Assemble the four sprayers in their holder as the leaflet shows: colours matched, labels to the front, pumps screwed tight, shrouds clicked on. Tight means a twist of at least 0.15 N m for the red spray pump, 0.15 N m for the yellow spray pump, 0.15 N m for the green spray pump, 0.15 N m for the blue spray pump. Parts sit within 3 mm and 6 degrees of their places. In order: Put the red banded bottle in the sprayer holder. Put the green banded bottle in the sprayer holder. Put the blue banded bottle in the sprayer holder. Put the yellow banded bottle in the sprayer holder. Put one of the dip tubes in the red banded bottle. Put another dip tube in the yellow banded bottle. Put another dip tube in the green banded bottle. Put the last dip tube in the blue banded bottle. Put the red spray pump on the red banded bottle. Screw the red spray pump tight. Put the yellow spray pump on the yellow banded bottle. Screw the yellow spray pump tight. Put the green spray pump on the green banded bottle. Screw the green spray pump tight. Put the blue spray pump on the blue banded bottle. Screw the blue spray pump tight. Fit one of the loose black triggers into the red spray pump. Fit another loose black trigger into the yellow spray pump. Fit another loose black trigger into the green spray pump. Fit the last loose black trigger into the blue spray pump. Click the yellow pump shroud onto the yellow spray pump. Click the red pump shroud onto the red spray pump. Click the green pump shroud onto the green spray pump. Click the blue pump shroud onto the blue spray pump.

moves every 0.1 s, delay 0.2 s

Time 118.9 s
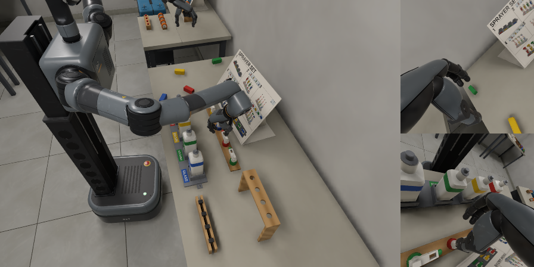C550 R519701424520598505415515550042t517518624i526576625m506576625r487541566e460624373 L478658586500600500400500493068t517496624i527411625m506411625r487459566e364600579

R510514513493471494500e511504530
R510515513493472494500
R509518512493475494500
R506521508495483496500
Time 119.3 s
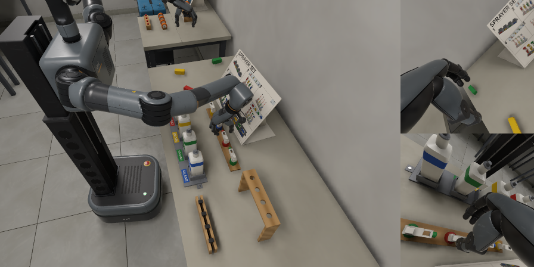C550 R524707430526596507403526506042t517518624i526576625m506576625r487541566e465628387 L478658586500600500400500493068t517496624i527411625m506411625r487459566e364601579

R503521504498491498500
R502514501
R500505500500500499500
hold
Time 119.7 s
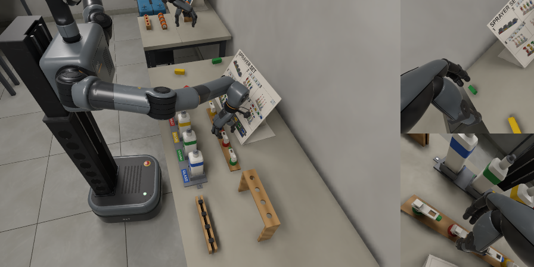C550 R527716434529595508407530477042t517518624i526576625m506576625r487541566e467633395 L478658586500600500400500493068t517496624i527411625m506411625r487459566e364601579

hold
hold
hold
R501504499t500505500i499494500m500495500
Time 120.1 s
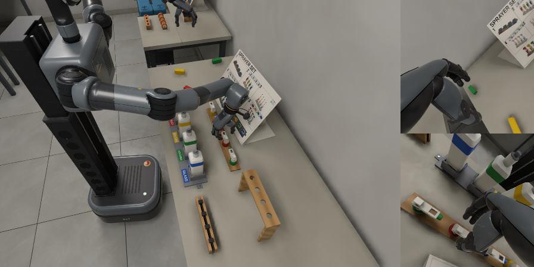C550 R527717434530595508408531477042t517518624i526576625m506576625r487541566e467633395 L478658586500600500400500493068t517496624i527411625m506411625r487459566e364601579

R501510499
R501515499t500505500i499494500m500495500
R501518500t500504500i499494500m500495500
R500516500t500504500i499494500m500495500
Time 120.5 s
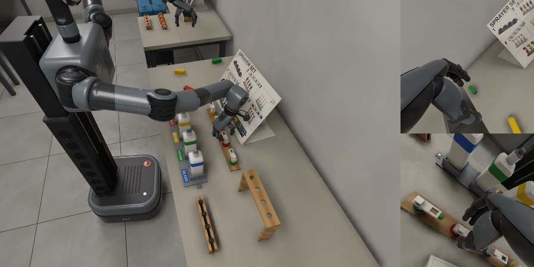C550 R528720434530595508408531477033t517522624i526571625m506572625r487541566e467635396 L478658586500600500400500493068t517496624i527411625m506411625r487459566e364601579

R499512500t500504500i499494500m500495500
R500506499t500505500i499494500m500494500
Rt500505500i499494500m500494500
R500500500t500505500i499494500m500494500
